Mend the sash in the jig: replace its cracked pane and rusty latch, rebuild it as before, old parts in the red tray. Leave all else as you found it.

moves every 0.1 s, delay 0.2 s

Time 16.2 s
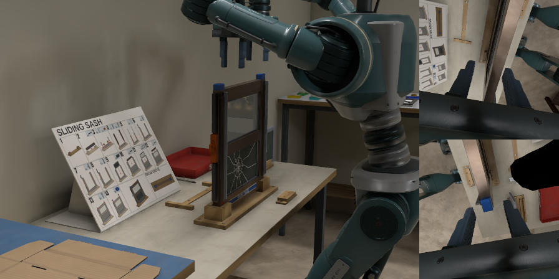C511 R536529691498600496412500548044e600479735 L518531659500600500588500452044e496488588

hold
hold
R506505497500499500492 L506505497500500500460
R510511494500498500500 L512511494500500500460
R509515495500498500500 L513517494500500500460
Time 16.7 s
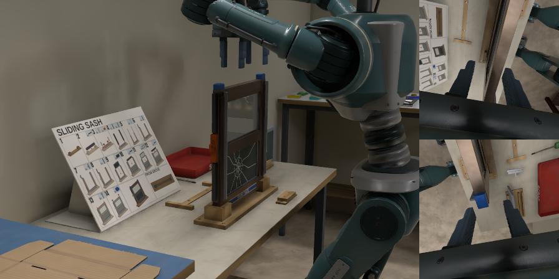C511 R536531693500600500412500548044e599479734 L518531659500600500588500452044e496488588

R504515498 L509521495500500500466
R501515500 L505521498
R500513500 L502518499
R500508500 L500514500
L500512500
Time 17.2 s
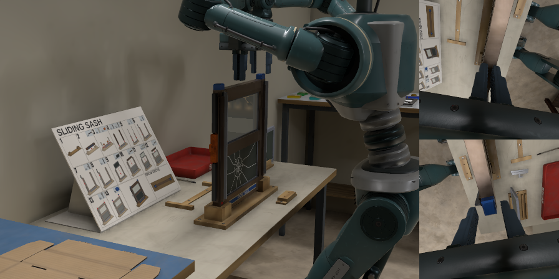C511 R539538692500600500411500546036e600482736 L523540657500600500588500452003e494491587

L500508500
R500501500500499500464
hold
hold
hold
